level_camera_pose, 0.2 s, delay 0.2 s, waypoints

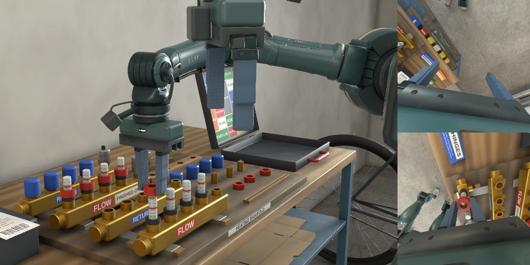R -85 324 932, 0 100 0, -84 0 55, 30. L 33 118 607, 0 100 0, 20 0 -98, 110. Base. Camera 480, 0 24 97, 100 0 0
R479581483500600500416500555030 L508530402500600500520500402110 B500500500

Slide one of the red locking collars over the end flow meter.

R479589483500600501416499555027
